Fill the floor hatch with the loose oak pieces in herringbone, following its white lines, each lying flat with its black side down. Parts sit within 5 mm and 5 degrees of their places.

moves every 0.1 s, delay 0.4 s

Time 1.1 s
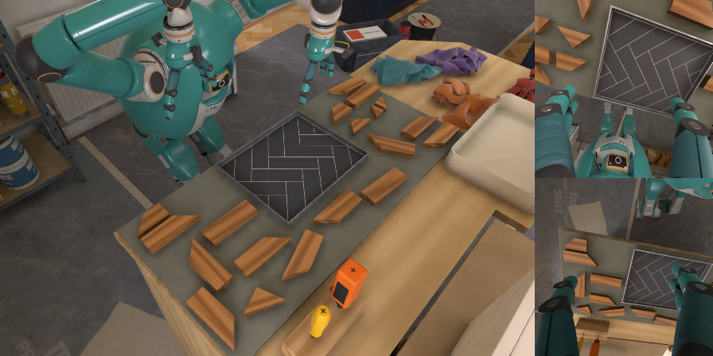C549 R457634433500600500552500585126t500425646i512574647m488574647e389603422 L534651469500600501449501414126t500575645i512426647m488426647e535607542

hold
B501498497
B502492489
B504484478
B506476468
B507471461
B508468458
B508469457
B507471460
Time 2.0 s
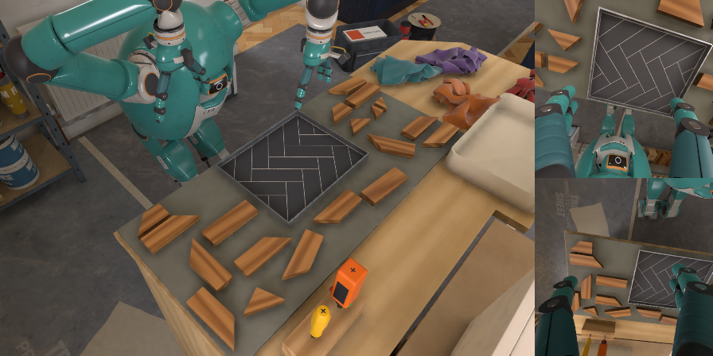C549 R451634427500600500556500583126t500425646i512574647m488574647e384603420 L530651460500600500445500416126t500575645i512426647m488426647e534607535

B505476467
B504482476
B503490486
hold
hold
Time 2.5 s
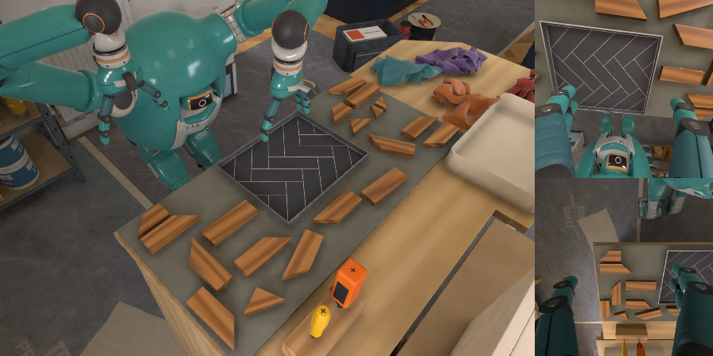C549 R428634408500600500568500573126t500425646i512574647m488574647e361603412 L510651429500600501433501426126t500575645i512426647m488426647e527607503

hold
hold
hold
hold
hold
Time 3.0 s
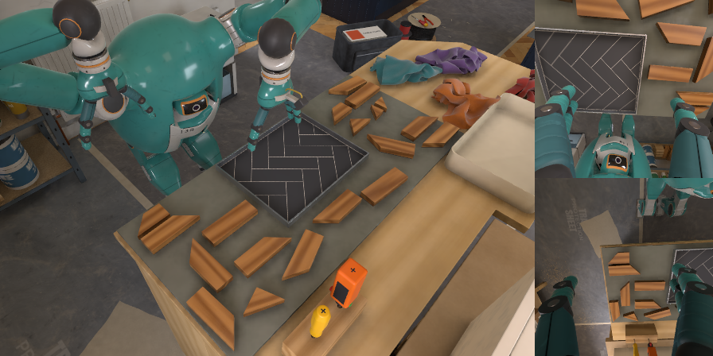C549 R423634405500600500570500571126t500425646i512574647m488574647e353603411 L506651423500600501430501428126t500575645i512426647m488426647e523607493

hold
hold
L504502504500501500500t500497500i500504500m500504500
L510505510500502500500t500488500i500512500m500512500
L519508518500503500500t500488500i500512500m500512500
L527511524500505500500t500490500i500511500m500511500
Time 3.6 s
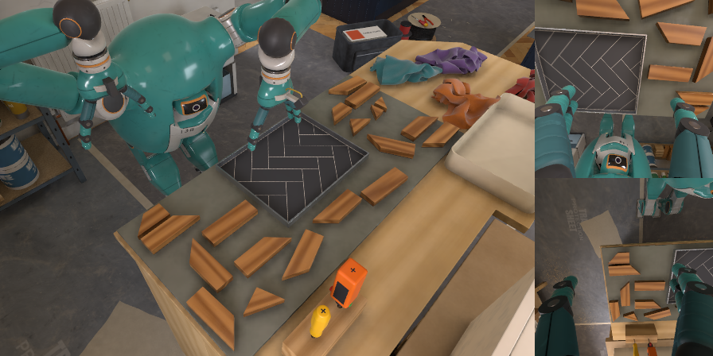C549 R422634405500600500570500571126t500425646i512574647m488574647e353603411 L506651422500600501430501428126t500575645i512426647m488426647e524607493

L533514529500506500500t500493500i500511500m500511500
L536515532500507500500t500494500i500511500m500511500
L537516534500508500500t500494500i500511500m500511500
L537516534500509500500t500494500i500511500m500511500e523510538
L537516534500509500500t500493500i500511500m500511500e519509538
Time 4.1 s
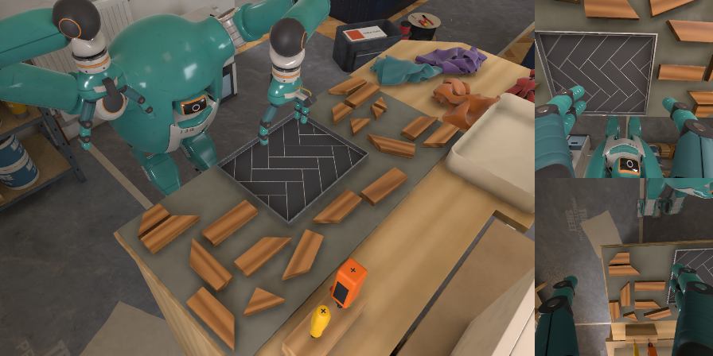C549 R422634405500600500570500571126t500425646i512574647m488574647e353603411 L513654430500600501427501432107t500563646i512439647m488439647e531608501

L537515534500509500500t500492500i500511500m500511500e516509538
L537516535501509500500t500491500i500512500m500512500
L537516534501509500500t500491500i500512500m500512500
L537517534500509500500t500491500i500512500m500512500
L537516534500509500500t500491500i500511500m500511500
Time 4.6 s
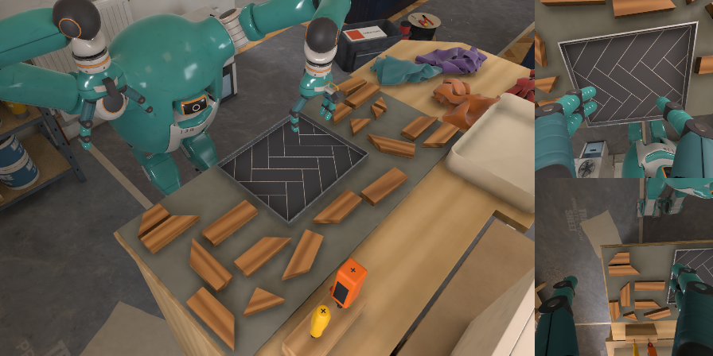C549 R422634405500600500570500571126t500425646i512574647m488574647e353603411 L531662446500600500418500443084t500555646i512454647m488454647e545614521

L537516534500509500500t500489500i500506500m500506500
L537515534500509500500t500488500i500504500m500504500
L537515534501509499500t500488500e500507529
L536516534501509499500t500492498i500507498m500507498e499507527
L536516534500509500500t500496500i500501500m500501500e499508525
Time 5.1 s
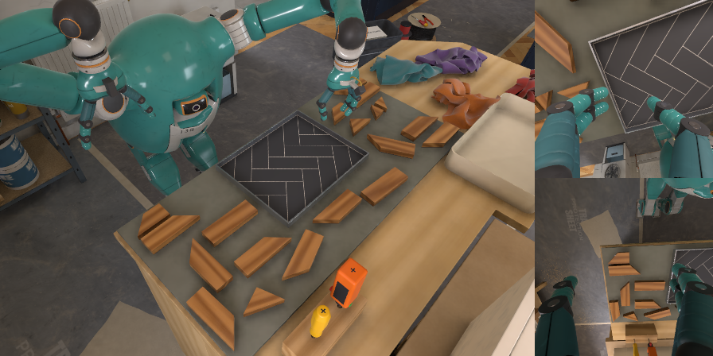C549 R422634405500600500570500571126t500425646i512574647m488574647e353603411 L553672467499600500409500459051t500540646i512472647m488472647e551621541

L537516534500509500500t500498500i500499500m500499500e498508523
L538516534500508499500e498507519
L536517534500508500500
L533516531500507500500
L529517527501506499500
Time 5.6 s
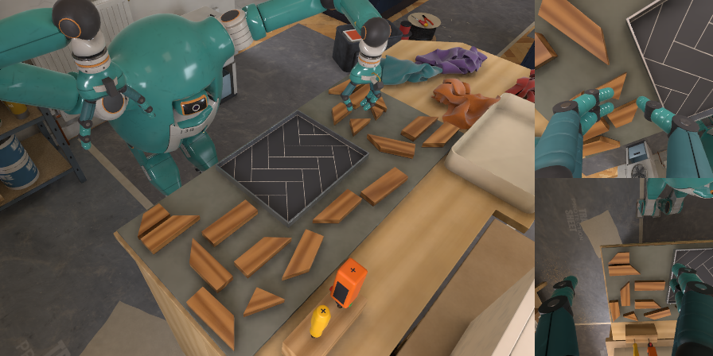C549 R422634405500600500570500571126t500425646i512574647m488574647e353603411 L572680486499600500403499475030t500526645i512479646m488479646e551626557

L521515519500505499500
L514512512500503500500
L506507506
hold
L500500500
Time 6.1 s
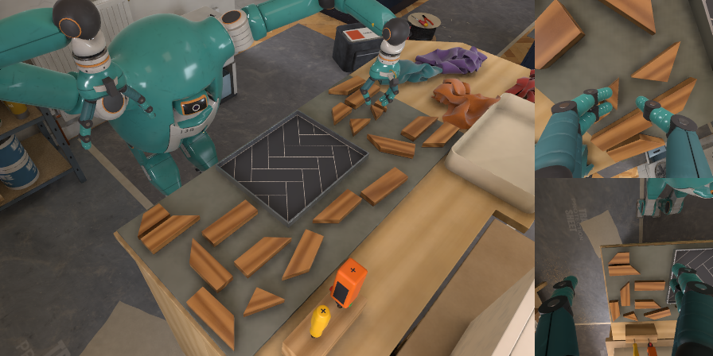C549 R422634405500600500570500571126t500425646i512574647m488574647e353603411 L591689503499600501401499489032t500525646i512476647m488476647e550631566

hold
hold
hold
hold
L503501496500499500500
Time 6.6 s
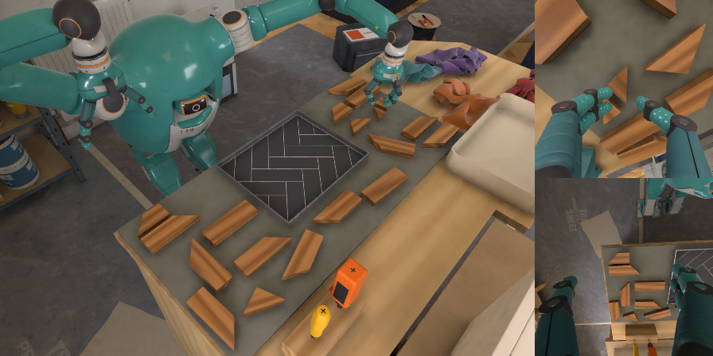C549 R422634405500600500570500571126t500425646i512574647m488574647e353603411 L594693507499600501400499492032t500525646i512476647m488476647e550632566

L507502492500497500500
L509504489500495500500
L510505488500494499500
L508506491500495499500
L505509494500497500500
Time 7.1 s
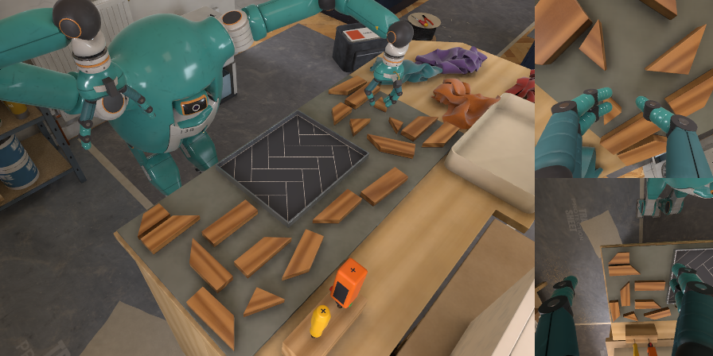C549 R422634405500600500570500571126t500425646i512574647m488574647e353603411 L595693506499600501400499491032t500525646i512476647m488476647e551632566

L503512497
L501513500
L500511501
L500509500
L500506500
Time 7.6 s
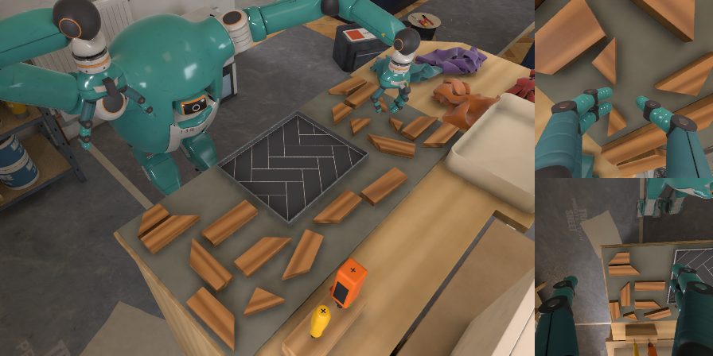C549 R422634405500600500570500571126t500425646i512574647m488574647e353603411 L599696501499600501401500483032t500525646i512476647m488476647e553634559

hold
hold
hold
L500494500
L500487500e499493499
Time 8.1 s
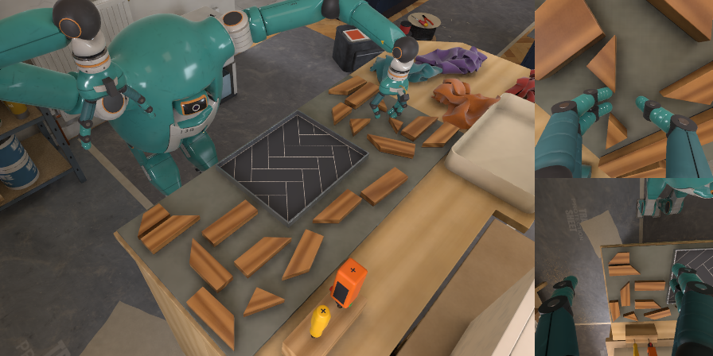C549 R422634405500600500570500571126t500425646i512574647m488574647e353603411 L600702501499600501401500483032t500525646i512476647m488476647e553635559

L500481499500499500500
L501479499
L503480497500498500500
L504483494500497500500
L506489491500497500500
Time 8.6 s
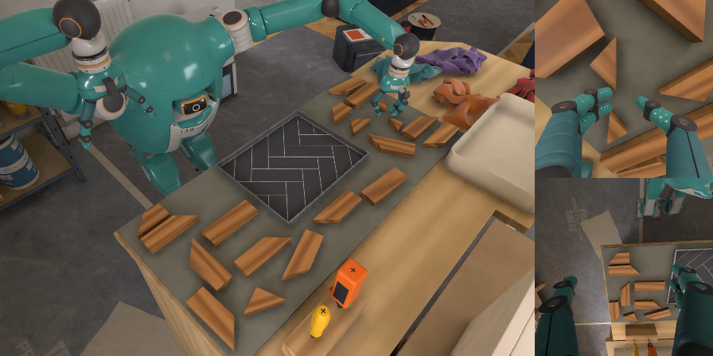C549 R422634405500600500570500571126t500425646i512574647m488574647e353603411 L600699501499600501401500483032t500525646i512476647m488476647e553634559

L508495488500497500500
L510500485501496500500
L512505484501496500500
L511509486500496499500
L508510489500497499500
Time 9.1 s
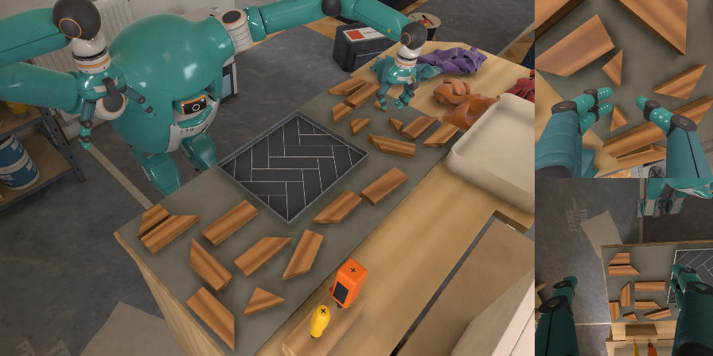C549 R422634405500600500570500571126t500425646i512574647m488574647e353603411 L602689498499600500402500478032t500525646i512476647m488476647e553632555

L504506494
hold
L501500500
hold
hold
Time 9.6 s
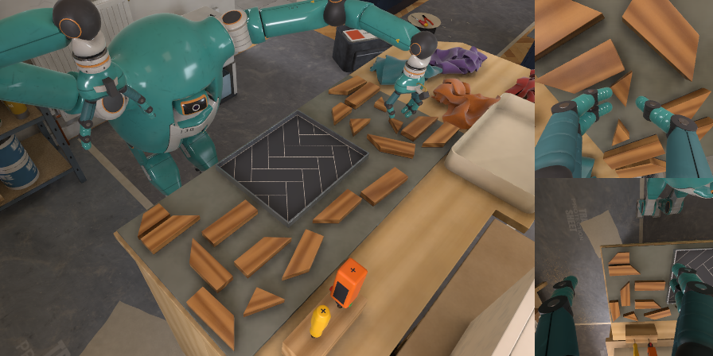C549 R422634405500600500570500571126t500425646i512574647m488574647e353603411 L607693491500600501404500472032t500525646i512476647m488476647e555634544

hold
L500504500499502500500
L500507500499504500500
L500509500500506500500
L500510500500506500500
L500510500500504500500
L500509501
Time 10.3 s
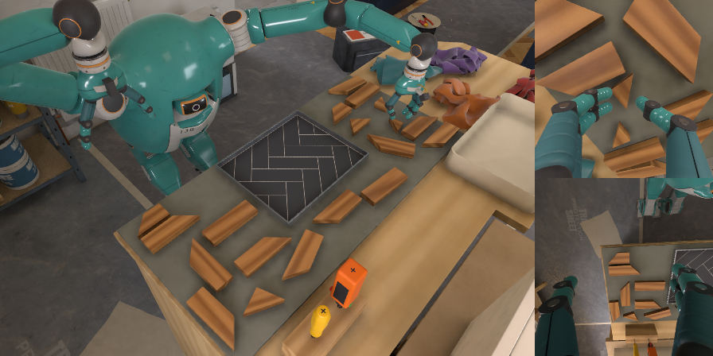C549 R422634405500600500570500571126t500425646i512574647m488574647e353603411 L607693490500600501404500473032t500525646i512476647m488476647e555635543

L500508500
L500507500
L498505499
L496502499
L496500499
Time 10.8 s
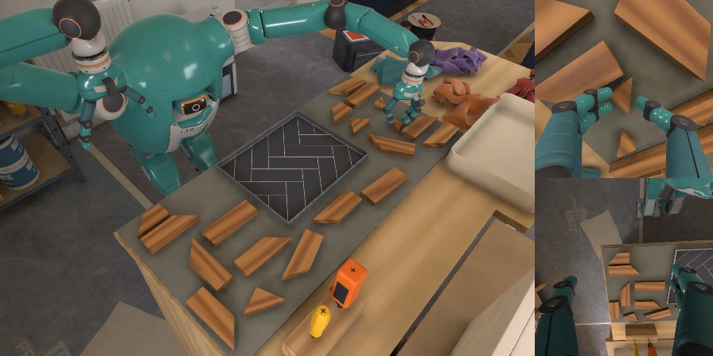C549 R422634405500600500570500571126t500425646i512574647m488574647e353603411 L607699490500600501402500481032t500525646i512476647m488476647e555637544

L496499500
L495499499
L496499499
L499498499
L501496500
